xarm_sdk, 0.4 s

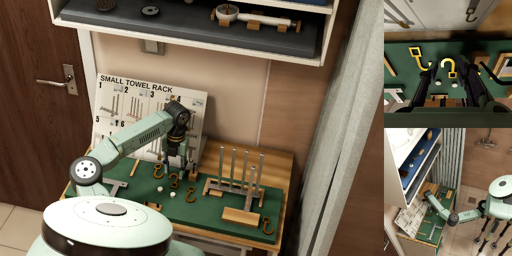R 757 35 61, -14 1 -99, -6 -100 0, 44. Base. Camera -354 -265 1375, 71 15 -69, 22 -97 1
arm.set_servo_cartesian([757.0, 35.4, 60.7, -179.9, 7.8, -3.4])
arm.set_gripper_position(309)
base.move(0.0, 0.0, 0.0)

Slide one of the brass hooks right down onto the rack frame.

arm.set_servo_cartesian([756.8, 35.6, 46.8, -179.9, 7.7, -3.4])
base.move(-0.1, 0.0, 0.0)
